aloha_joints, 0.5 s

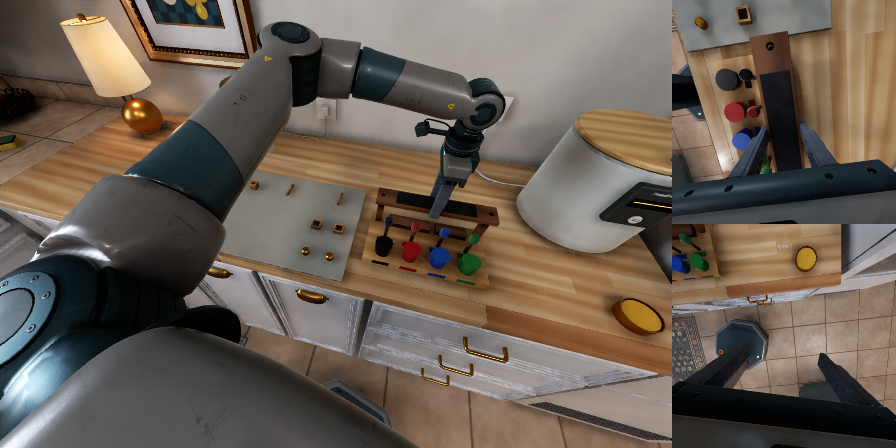R joints 158 78 -130 129 -63 103 -130, 370 -426 1226, 0 0 -100, 0 -100 0, 128. L joints 100 17 -104 88 -80 79 -7, 641 38 1044, 0 0 -100, 97 26 0, 55. Torso joints 783. Base. Head 30 50. Camera 122 36 1504, 56 32 -77, 50 -87 0
[1.741, 0.303, -1.817, 1.531, -1.401, 1.380, -0.120, 0.43, 2.759, 1.357, -2.276, 2.256, -1.108, 1.794, -2.274, 1.00, 0.783, 0.000, 0.000, 0.000, 0.523, 0.870]

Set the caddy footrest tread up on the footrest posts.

[1.708, 0.301, -1.832, 1.530, -1.429, 1.355, -0.115, 0.36, 2.759, 1.357, -2.276, 2.257, -1.108, 1.794, -2.274, 1.00, 0.783, 0.000, 0.000, 0.000, 0.522, 0.870]
